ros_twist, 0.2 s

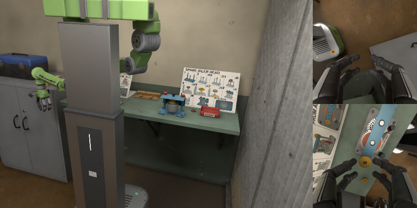R 394 273 141, 0 1 -100, -91 -42 0, 36, tips 19 -26 147, 18 26 146, -18 26 147, -18 -26 147. L 146 571 -12, 0 0 -100, 34 94 0, 24, tips 19 20 146, 18 -20 147, -18 -20 147, -18 19 147. Base. Camera -987 -561 626, 89 25 -37, 28 -96 4

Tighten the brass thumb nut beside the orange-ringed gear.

right_twist: {linear: {x: -0.028, y: -0.025, z: -0.003}, angular: {x: 0.01, y: -0.04, z: 2.08}}
right_gripper: {position: 0.037}
right_thumb: {thumb_x: 0.000, thumb_y: 0.000, thumb_z: 0.000}
right_index: {index_x: 0.000, index_y: 0.000, index_z: 0.000}
right_middle: {middle_x: 0.000, middle_y: 0.000, middle_z: 0.000}
right_ring: {ring_x: 0.000, ring_y: 0.000, ring_z: 0.000}
left_twist: {linear: {x: 0.000, y: 0.000, z: 0.000}, angular: {x: 0.00, y: 0.00, z: 0.00}}
left_gripper: {position: 0.023}
left_thumb: {thumb_x: 0.000, thumb_y: 0.000, thumb_z: 0.000}
left_index: {index_x: 0.000, index_y: 0.000, index_z: 0.000}
left_middle: {middle_x: 0.000, middle_y: 0.000, middle_z: 0.000}
left_ring: {ring_x: 0.000, ring_y: 0.000, ring_z: 0.000}
cmd_vel: {linear: {x: 0.000, y: 0.000}, angular: {z: 0.00}}
